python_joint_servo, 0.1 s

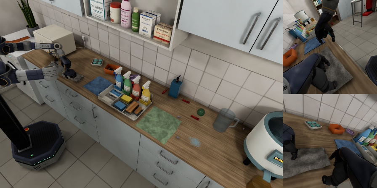R joints 20 93 -116 97 44 -55 113, 528 -13 73, 5 25 -97, 99 -13 1, 39, tips 15 10 124, 15 84 126, 6 43 74, -10 40 66, -21 39 60. L joints 46 66 -83 73 99 -69 -47, 512 150 52, -17 -7 -98, -35 94 -1, 36, tips 15 -12 124, 15 -82 125, 6 -44 74, -10 -40 66, -21 -39 59. Torso joints 636. Base. Camera 334 -1471 1197, 41 58 -70, 85 -52 7
right.servo_j([0.353, 1.621, -2.019, 1.690, 0.768, -0.961, 1.966])
right.gripper.move(0.039)
right.move_thumb(0.015, 0.010, 0.124)
right.move_index(0.015, 0.084, 0.126)
right.move_middle(0.006, 0.043, 0.074)
right.move_ring(-0.010, 0.040, 0.066)
right.move_little(-0.021, 0.039, 0.060)
left.servo_j([0.810, 1.144, -1.450, 1.276, 1.721, -1.211, -0.823])
left.gripper.move(0.036)
left.move_thumb(0.015, -0.012, 0.124)
left.move_index(0.015, -0.082, 0.125)
left.move_middle(0.006, -0.044, 0.074)
left.move_ring(-0.010, -0.040, 0.066)
left.move_little(-0.021, -0.039, 0.059)
torso.move(0.636)
base.move(0.000, 0.000, 0.000)

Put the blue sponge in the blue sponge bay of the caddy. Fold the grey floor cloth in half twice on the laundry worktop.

right.servo_j([0.284, 1.590, -2.000, 1.706, 0.745, -1.124, 2.165])
right.gripper.move(0.036)
right.move_thumb(0.015, 0.013, 0.124)
right.move_index(0.015, 0.080, 0.126)
right.move_middle(0.006, 0.044, 0.074)
right.move_ring(-0.010, 0.041, 0.066)
left.servo_j([0.722, 1.157, -1.399, 1.120, 1.792, -1.273, -0.929])
left.move_middle(0.006, -0.044, 0.073)
left.move_little(-0.022, -0.039, 0.059)
torso.move(0.637)
